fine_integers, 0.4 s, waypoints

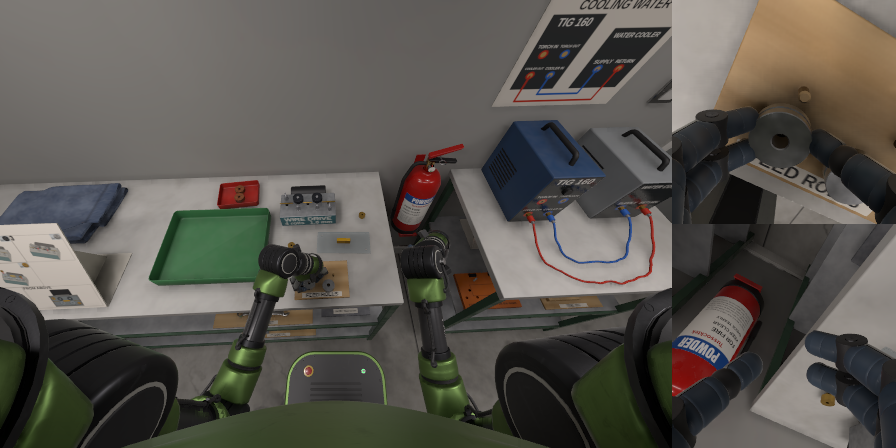R 461 -258 979, 45 -4 -89, -49 82 -29, 27, tips 0 -23 145, 12 22 147, -12 22 146. L 377 85 883, -2 5 -100, 43 -90 -5, 30, tips 0 23 144, 12 -24 146, -12 -24 146. Base. Head 0 57. Camera 102 0 1661, 54 0 -84, 0 -100 0
46105,-25797,97857,-7890,25766,-2501,2749,0,-2272,14527,1151,2191,14663,-1151,2183,14638,37704,8538,88275,-30146,-6812,169,3007,0,2318,14422,1152,-2414,14638,-1151,-2385,14619,0,0,0,7,9963

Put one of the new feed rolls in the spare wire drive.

46084,-25787,97875,-7888,25764,-2501,2733,0,-2256,14503,1151,2202,14657,-1152,2194,14633,37701,8522,91232,-30143,-6806,166,1525,0,523,13825,1151,-712,14138,-1151,-783,14122,1,-8,-1,-17,9941
